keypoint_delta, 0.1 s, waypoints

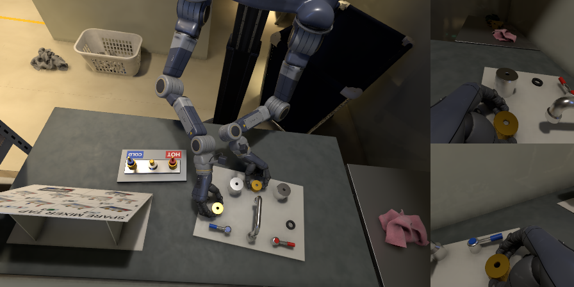R 100 798 208, 59 68 -43, -59 0 -80, 35, tips 15 21 124, 23 71 125, 6 71 125, -10 40 59, -21 40 54. L 262 798 303, 5 69 -73, -100 1 -7, 40, tips 15 -17 125, 24 -72 126, 7 -72 126, -10 -40 66, -21 -39 60. Base. Camera 828, 10 85 51, 99 -12 0

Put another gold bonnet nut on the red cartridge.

R500500500491500490508500512t501516496i499491498m499491497r500501499l500500500 L500501501512500500480500497t500492499i500504499m499506499r500500499l500500500 B500500500
